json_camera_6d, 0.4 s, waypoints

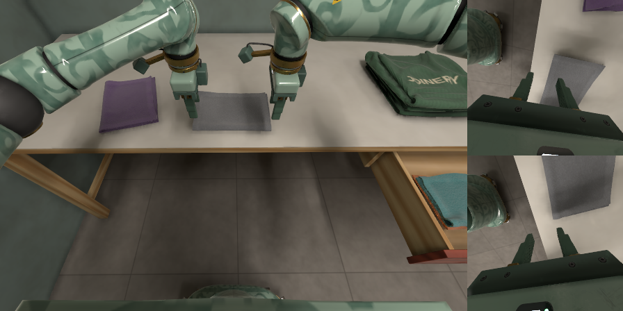R 108 -126 514, 1 51 86, 2 -86 51, 46. L -103 -131 516, 0 50 86, -1 -86 50, 46. Base. Head 0 55. Camera 1287, 0 -57 -82
{"right": {"position": [0.108, -0.126, 0.514], "rotation": [-1.000, -0.010, 0.012, 0.015, -0.863, 0.505], "gripper": 0.046}, "left": {"position": [-0.103, -0.131, 0.516], "rotation": [-1.000, 0.008, -0.003, -0.009, -0.863, 0.504], "gripper": 0.046}, "base": [0.000, 0.000, 0.000], "head": [0.002, 0.961]}

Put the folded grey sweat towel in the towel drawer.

{"right": {"position": [0.097, -0.115, 0.610], "rotation": [-1.000, -0.004, 0.007, 0.007, -0.862, 0.506], "gripper": 0.046}, "left": {"position": [-0.111, -0.120, 0.612], "rotation": [-1.000, 0.014, -0.008, -0.017, -0.866, 0.500], "gripper": 0.046}, "base": [0.000, 0.000, 0.000], "head": [0.002, 0.961]}
